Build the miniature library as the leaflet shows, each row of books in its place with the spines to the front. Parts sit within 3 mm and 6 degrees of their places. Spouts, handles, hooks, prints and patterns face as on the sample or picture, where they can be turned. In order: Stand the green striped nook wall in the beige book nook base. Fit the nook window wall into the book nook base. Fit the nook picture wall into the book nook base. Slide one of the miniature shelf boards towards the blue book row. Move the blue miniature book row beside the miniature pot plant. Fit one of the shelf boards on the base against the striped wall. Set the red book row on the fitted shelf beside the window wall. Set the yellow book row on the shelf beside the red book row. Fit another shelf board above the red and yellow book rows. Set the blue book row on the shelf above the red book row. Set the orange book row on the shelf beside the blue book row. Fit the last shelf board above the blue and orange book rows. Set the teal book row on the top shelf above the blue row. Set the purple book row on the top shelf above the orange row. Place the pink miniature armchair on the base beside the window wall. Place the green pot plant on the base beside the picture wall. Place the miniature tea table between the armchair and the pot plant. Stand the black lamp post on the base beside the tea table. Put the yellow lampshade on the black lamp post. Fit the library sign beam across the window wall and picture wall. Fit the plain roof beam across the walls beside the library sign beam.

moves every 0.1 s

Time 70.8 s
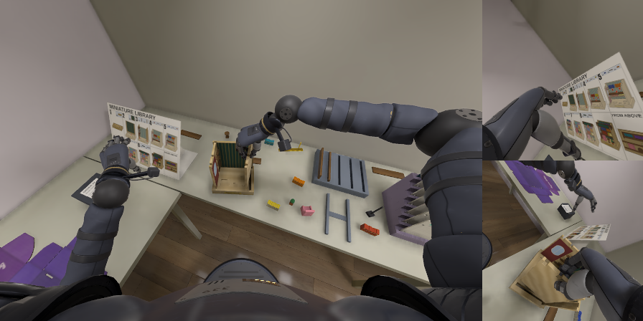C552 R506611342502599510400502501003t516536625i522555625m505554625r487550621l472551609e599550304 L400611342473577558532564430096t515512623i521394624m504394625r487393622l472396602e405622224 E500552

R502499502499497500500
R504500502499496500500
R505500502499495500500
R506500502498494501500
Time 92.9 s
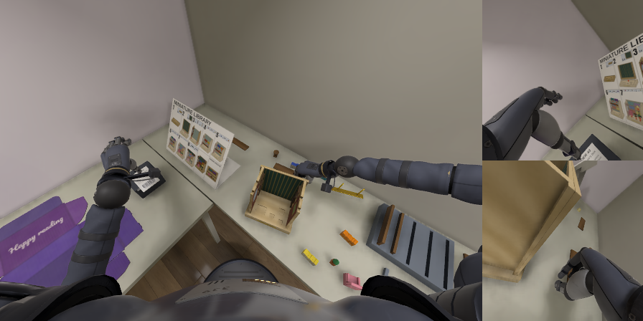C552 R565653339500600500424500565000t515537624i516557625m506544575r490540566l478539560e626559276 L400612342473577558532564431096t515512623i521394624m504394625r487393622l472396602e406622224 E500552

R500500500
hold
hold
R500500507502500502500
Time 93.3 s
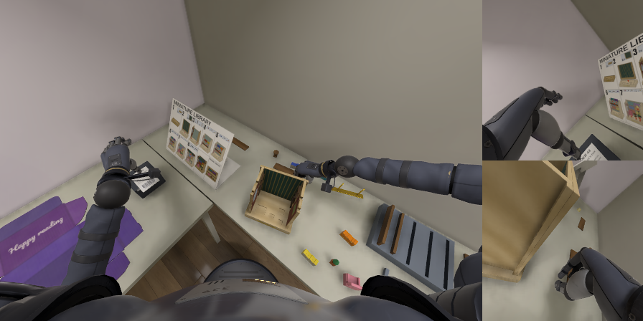C552 R564653338500600499424500565000t515537624i516557625m506544575r490540566l478539560e626559276 L400612342473577558532564430096t515512623i521394624m504394625r487393622l472396602e406622223 E500552

R499500515504500505500
R497500523506499508500
R495499530508500510500
R492499533510500511500
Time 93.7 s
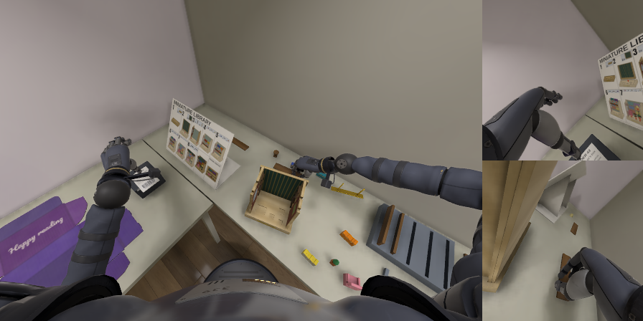C552 R563653348489599508424487564000t515537624i516557625m506544575r490540566l478539560e625566276 L400612342473577558532564430096t515512623i521394624m504394625r487393622l472396602e406622223 E500552

R490499532510500511500
R489500525509500509500
R491500519507501507500
R493500512504500504500
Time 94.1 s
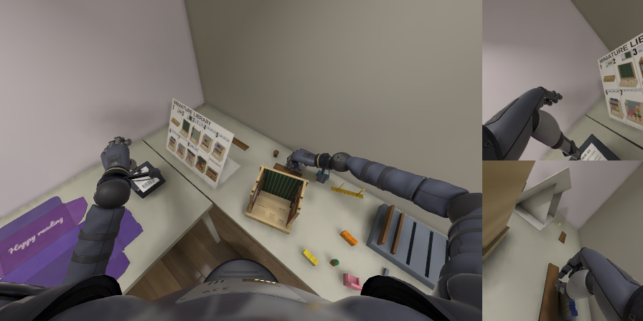C552 R558653360476595520428469562000t515537624i516557625m506544575r490540566l478539560e621579275 L400612342473577558532564430096t515512623i521394624m504394625r487393622l472396602e406622223 E500552

R496500506503500502500
R498500502
hold
hold
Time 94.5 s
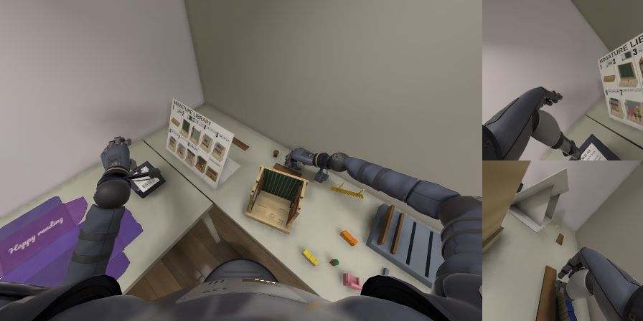C552 R557653362474594522428466561000t515537624i516557625m506544575r490540566l478539560e620582275 L400612342473577558532564430096t515512623i521394624m504394625r487393622l472396602e406622224 E500552

hold
R499509501
R499518502500500501500
R499519501
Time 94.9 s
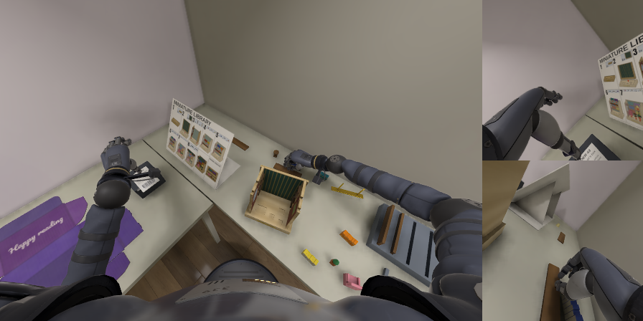C552 R556658362473594522429466561000t515537624i516557625m506544575r490540566l478539560e618585275 L400612342473577558532564430096t515512623i521394624m504394625r487393622l472396602e406622224 E500552

R500515500
R501509496e499503499
R502506490
R503505485
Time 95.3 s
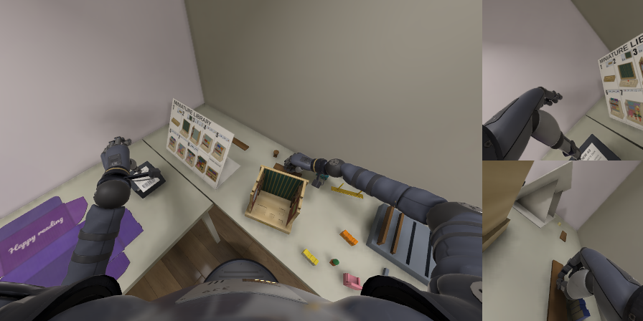C552 R557660360473594523429465561000t514542622i516557625m506544575r490540566l478539560e617587274 L400612342473577558532564430096t515512623i521394624m504394625r487393622l472396602e406622224 E500552

R504504481t501494502
R504503480t501492503
R505503480t501491504i500499500
R505503480t501490503
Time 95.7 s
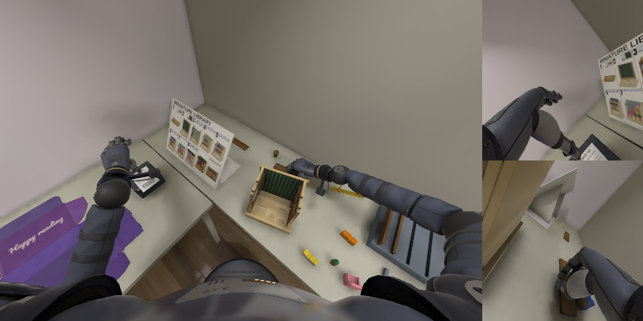C552 R559661352474594522429465561000t515539624i516556625m506544575r490540566l478539560e621586268 L400612342473577558532564430096t515512623i521394624m504394625r487393622l472396602e406622224 E500552

R504502481t500495501
R504502481
R504501481
R504500482
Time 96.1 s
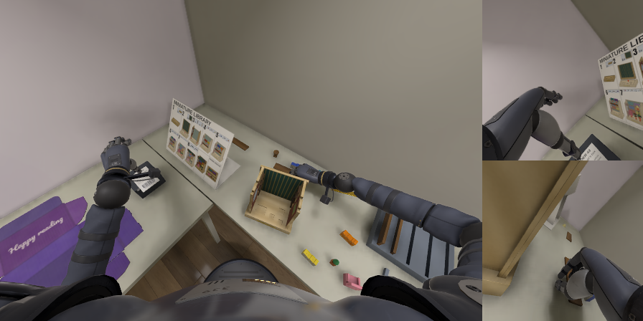C552 R560661344474594522429465561000t515538624i516556625m506544575r490540566l478539560e625585262 L400612342473577558532564430096t515512623i521394624m504394625r487393622l472396602e406622224 E500552

R503497485t501495502
R502488491
R500479496t501499500
R500480500t500503499e507481503
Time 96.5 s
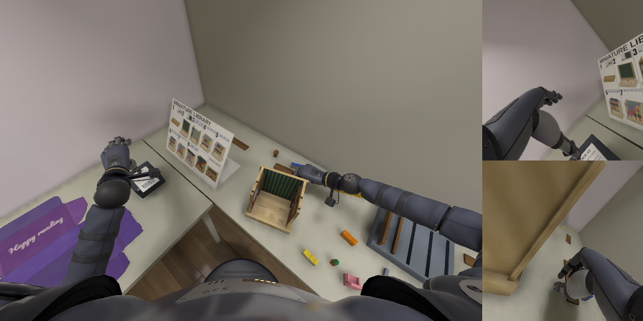C552 R561655341474594522428465561001t516534625i516556625m506544575r490540566l478539560e628580259 L400612342473577558532564430096t515512623i521394624m504394625r487393622l472396602e406622224 E500552

R500487500
R500494500t499502499
R500498500
hold
hold
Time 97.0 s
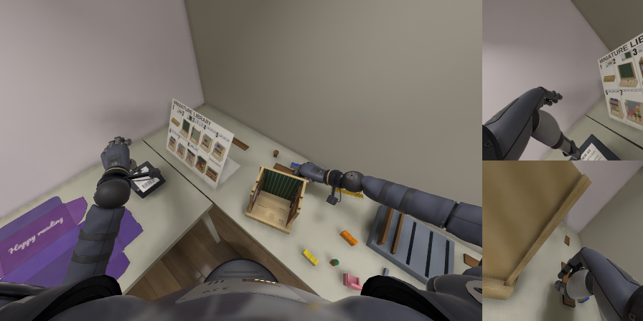C552 R561653341473594522429465561000t515537624i516556625m506544575r490540566l478539560e629577260 L400612342473577558532564430096t515512623i521394624m504394625r487393622l472396602e406622223 E500552

R498499509
R497499519
R494500530
R492501538
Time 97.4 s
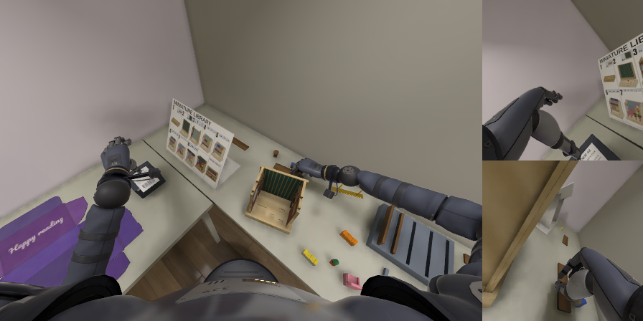C552 R560653349473594522429465561000t515537624i516556625m506544575r490540566l478539560e626579265 L400612342473577558532564430096t515512623i521394624m504394625r487393622l472396602e406622224 E500552

R492500536
R493500529500500499500
R495500519
R497500510
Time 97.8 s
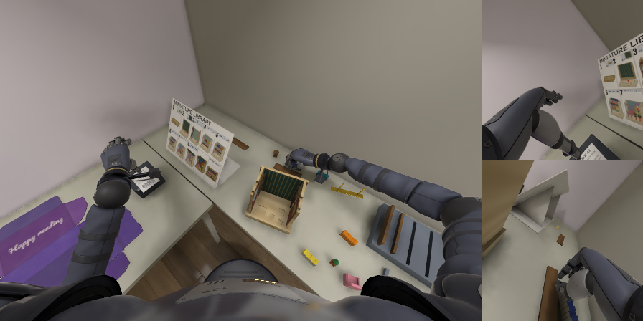C552 R557653361474594522428466561000t515537624i516556625m506544575r490540566l478539560e620582274 L400612342473577558532564430096t515512623i521394624m504394625r487393622l472396602e406622223 E500552

hold
R500499501
hold
hold
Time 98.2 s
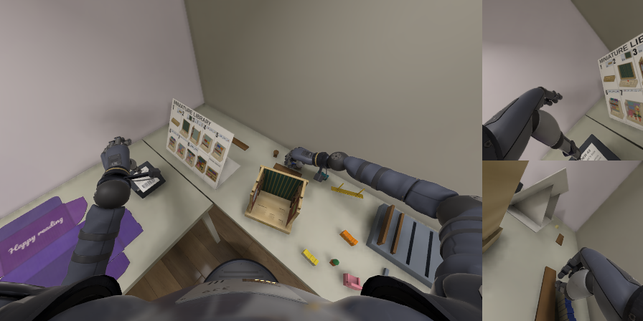C552 R556653362474594522428466561000t515537624i516556625m506544575r490540566l478539560e619582275 L400612342473577558532564430096t515512623i521394624m504394625r487393622l472396602e406622223 E500552

R501510499
R501519499e494512500
R500520499e493512500
R500515499e495510499
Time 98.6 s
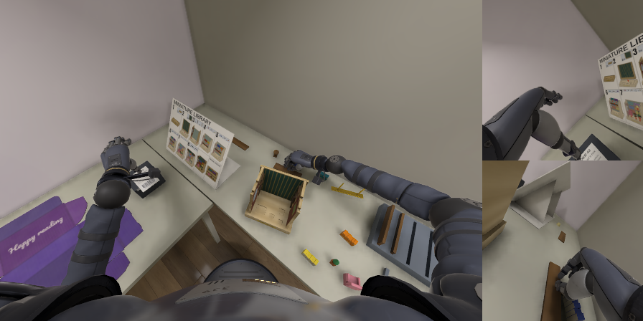C552 R557658362474594522428466561000t515537624i516556625m506544575r490540566l478539560e617586275 L400612342473577558532564430096t515512623i521394624m504394625r487393622l472396602e406622224 E500552

R501509495e499506496
R502506490e503503493
R503505486500500500500t501496502e506500489
R504504482t501494502e509498487
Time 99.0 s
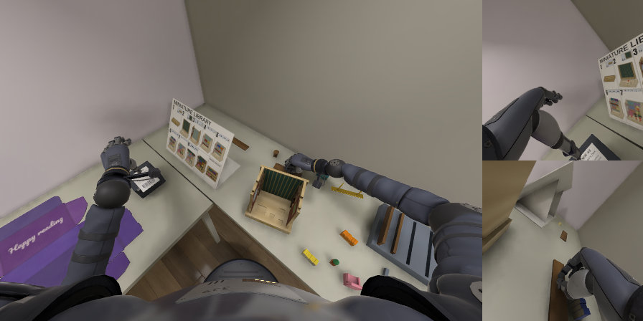C552 R557660360474594522428466561000t514542622i516556625m506544575r490540566l478539560e618587273 L400612342473577558532564430096t515512623i521394624m504394625r487393622l472396602e406622224 E500552

R504504480t502492503e510497485
R504504479t502490503e509498486
R504503480t502489504e509497486
R505503481t501493502e508498486
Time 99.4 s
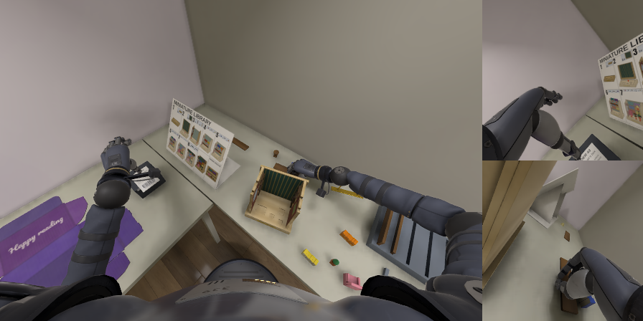C552 R559661351474594523428466561000t515539624i516556625m506544575r490540566l478539560e622585267 L400612342473577558532564430096t515512623i521394624m504394625r487393622l472396602e406622224 E500552

R505502481t500495501e508497486
R504502480e508497486
R503500482e507496487
R503497484t500494501e507494489
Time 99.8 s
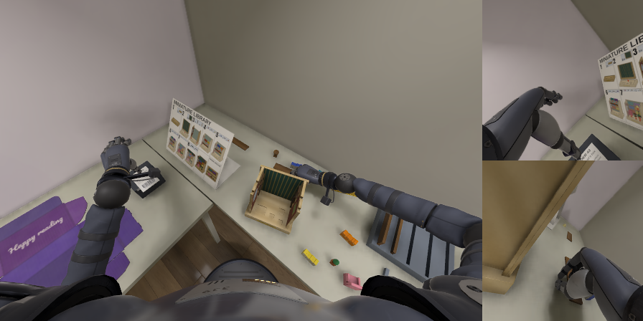C552 R560661343474594522428466561000t515538624i516556625m506544575r490540566l478539560e626584261 L400612342473577558532564430096t515512623i521394624m504394625r487393622l472396602e406622224 E500552

R502488491e508488494
R501479497t500498500e508483499
R500480500t500503500e506485501
R500487500e504490501
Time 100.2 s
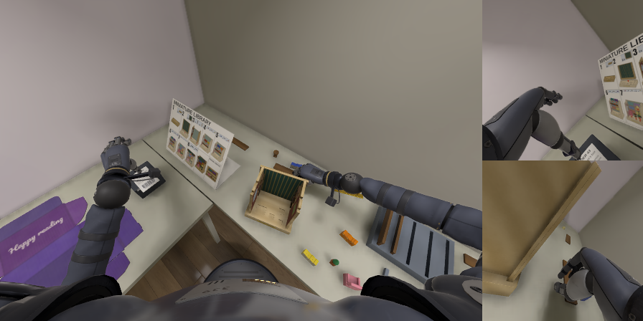C552 R561655341474594522428466561001t515534625i516556625m506544575r490540566l478539560e629578260 L400612342473577558532564430096t515512623i521394624m504394625r487393622l472396602e406622224 E500552

R499494500e502495501
Rt500502499e501497500
hold
hold
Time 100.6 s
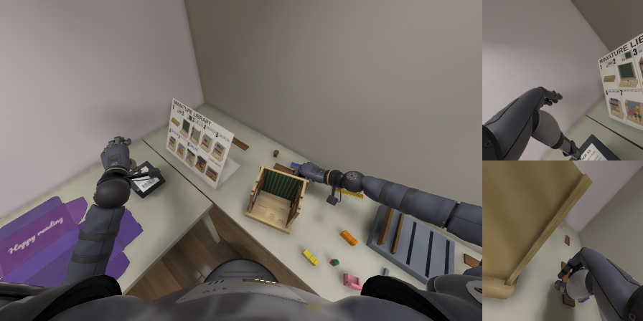C552 R561653341474594522428466561000t515538624i516556625m506544575r490540566l478539560e629576260 L400612342473577558532564430096t515512623i521394624m504394625r487393622l472396602e406622224 E500552

R501491502t500496500i500504500
R502480506t500487500i499513500
R502467511t500485500i499515500
R502459512500501500500t500489500i499511500
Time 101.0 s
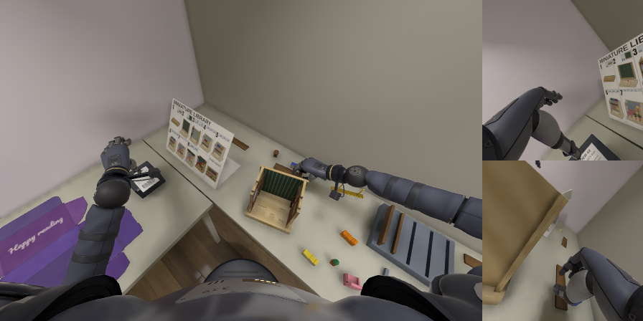C552 R561645343474594522428466561013t515527624i515567625m506544575r490540566l478539560e630571261 L400612342473577558532564430096t515512623i521394624m504394625r487393622l472396602e406622224 E500552

R503460512498505498500
R502466511497508497500
R502468511497510497500e502471507
R502472510497511497500e501482503
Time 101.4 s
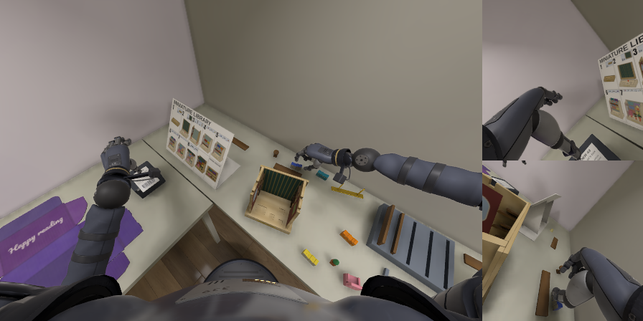C552 R563629348480595522434470569020t515522624i515571625m506544575r490540566l478539560e632558264 L400612342473577558532564430096t515512623i521394624m504394625r487393622l472396602e406622223 E500552

R502475509496511497500
R502476510496512497500
R503472513495514497500
R504469515494517497500
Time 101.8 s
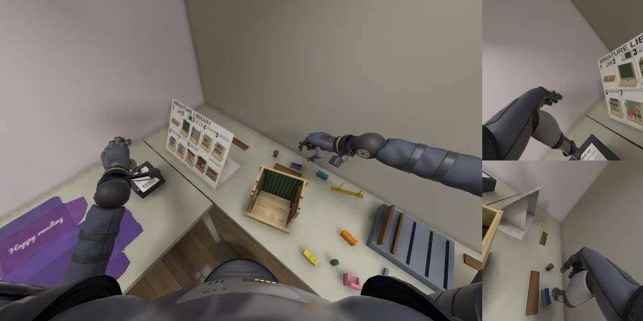C552 R564619353488598519446478581021t515522624i515571625m506544575r490540566l478539560e632555265 L400612342473577558532564430096t515512623i521394624m504394625r487393622l472396602e406622224 E500552

R505469518494518497500
R507475520494517497500
R508491522493517497500
R508509521493517497500
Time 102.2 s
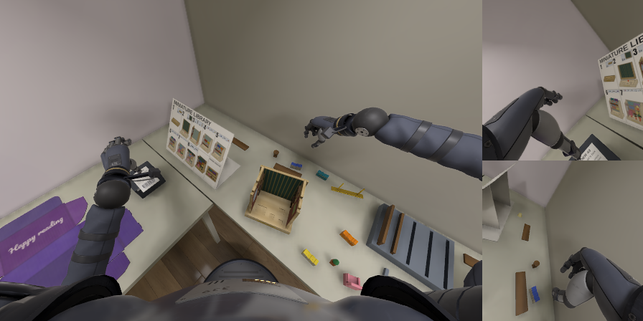C552 R568609361496599511468488594021t515522624i515571625m506544575r490540566l478539560e629553272 L400612342473577558532564430096t515512623i521394624m504394625r487393622l472396602e406622224 E500552

R506525516493516498500
R503533510493516498500e488507519
R501536505493517499500e486509520
R500535504493517499500e486512518
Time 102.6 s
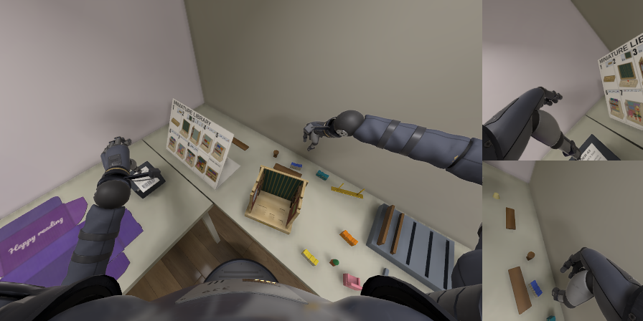C552 R569622365500600501492499600021t515522624i515571625m506544575r490540566l478539560e623556281 L400612342473577558532564430096t515512623i521394624m504394625r487393622l472396602e406622223 E500552

R500536503493517500500e484514519
R499536503493517500500
R499537502493516501500
R499535502494516501500
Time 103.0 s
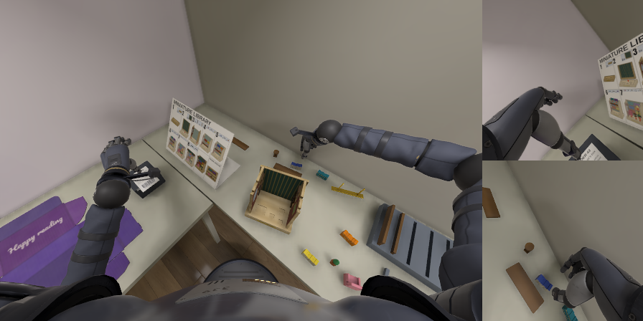C552 R569637366498599490517510598021t515522624i515571625m506544575r490540566l478539560e617562288 L400611342473577558532564430096t515512623i521394624m504394625r487393622l472396602e406622224 E500552

R500529501495514501500
R500522500496510501500
R500514500497506501500
R500508500498503500500
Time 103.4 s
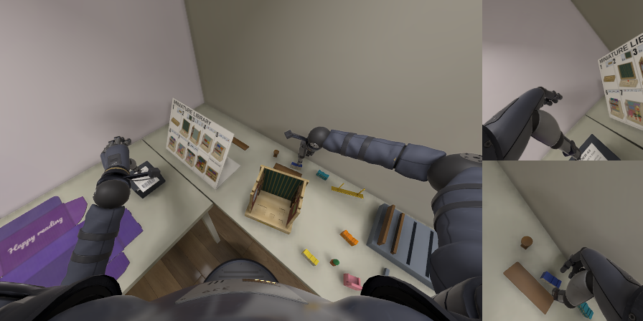C552 R569647366494599484533517593021t515522624i515571625m506544575r490540566l478539560e612568292 L400611342473577558532564430096t515512623i521394624m504394625r487393622l472396602e406622224 E500552

hold
R500500500500501500500
hold
hold
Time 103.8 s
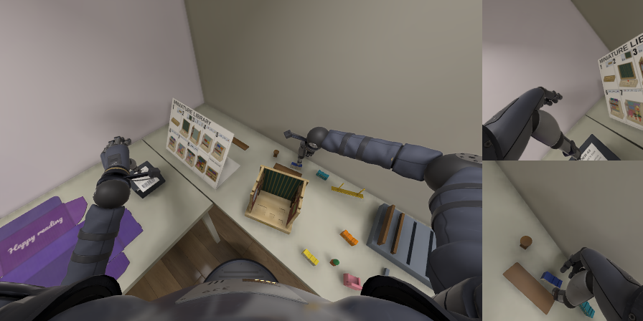C552 R569648366494598483534518592021t515522624i515571625m506544575r490540566l478539560e611568292 L400611342473577558532564430096t515512623i521394624m504394625r487393622l472396602e406622224 E500552

R500507500500499500500
R500514500
R500520500e495506502
R500520501501500500500
